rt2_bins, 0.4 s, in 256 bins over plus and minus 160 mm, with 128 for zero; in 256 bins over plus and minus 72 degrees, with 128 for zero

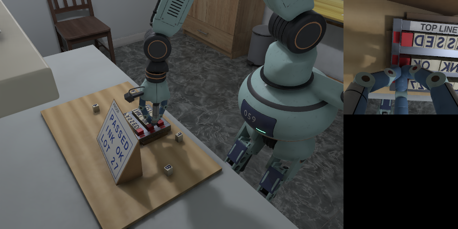R 385 -148 872, 9 -1 -100, -43 -90 -3, 0, tips 0 -7 147, 7 4 147, -6 4 147. Base. Camera 723 435 1429, -45 -64 -62, -82 58 0

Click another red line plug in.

0 134 128 121 128 128 128 255 128 128 128 128 128 128 128 128 128 128 128 128
